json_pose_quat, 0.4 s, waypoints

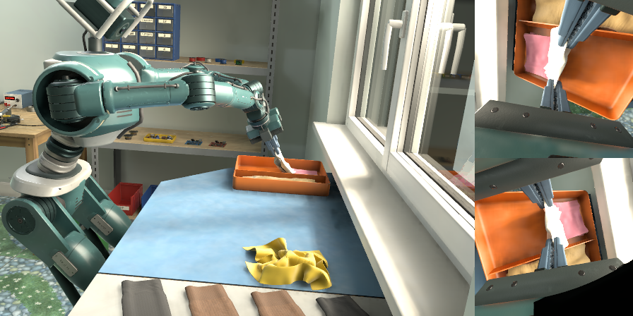R 559 199 844, 42 36 -83, 89 1 46, 3. L 560 281 843, 46 -7 -89, -89 -2 -46, 3. Base. Camera 530 -1302 1242, -6 96 -28, 100 8 6
{"right": {"position": [0.559, 0.199, 0.844], "rotation": [0.036, 0.643, 0.708, 0.290], "gripper": 0.003}, "left": {"position": [0.560, 0.281, 0.843], "rotation": [0.140, -0.687, 0.687, -0.193], "gripper": 0.003}, "base": [0.000, 0.000, 0.000]}

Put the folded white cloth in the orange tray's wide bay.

{"right": {"position": [0.526, 0.199, 0.815], "rotation": [0.036, 0.643, 0.709, 0.289], "gripper": 0.001}, "left": {"position": [0.526, 0.282, 0.814], "rotation": [0.142, -0.686, 0.686, -0.194], "gripper": 0.001}}
